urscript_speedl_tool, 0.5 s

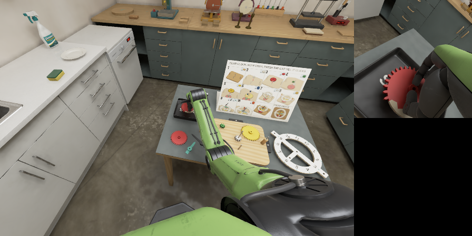R 73 625 569, 0 100 3, -4 -3 100, 5, tips 18 33 106, 18 60 109, 7 45 62, -10 43 55. Base. Camera 669, 0 79 61, 100 0 0

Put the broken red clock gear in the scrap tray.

speedl(in_tool([-0.004, 0.000, 0.057, 0.00, 0.00, -0.02]), a=5)
rq_move(255)
set_thumb([0.000, 0.000, 0.000])
set_index([0.000, 0.000, 0.000])
set_middle([0.000, 0.000, 0.000])
set_ring([0.000, 0.000, 0.000])
set_base([0.000, 0.000, 0.000])
